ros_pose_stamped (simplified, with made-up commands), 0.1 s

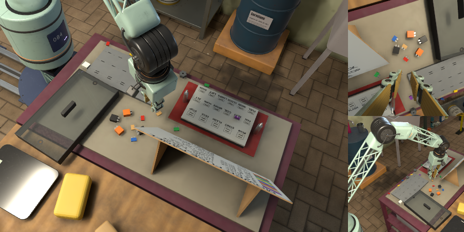R 782 -251 964, -9 17 -98, -89 43 16, 29. Base. Camera 1022 -716 1800, -16 47 -87, 89 44 8
pose: {position: {x: 0.7819, y: -0.2506, z: 0.9638}, orientation: {x: -0.523, y: 0.847, z: 0.098, w: 0.008}}
gripper: {position: 0.0287}
base: {forward: 0.0000, left: 0.0000, turn_left: 0.000}

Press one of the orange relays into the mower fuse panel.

pose: {position: {x: 0.7326, y: -0.2778, z: 0.9648}, orientation: {x: -0.425, y: 0.891, z: 0.101, w: 0.126}}
base: {forward: 0.0001, left: 0.0000, turn_left: 0.000}
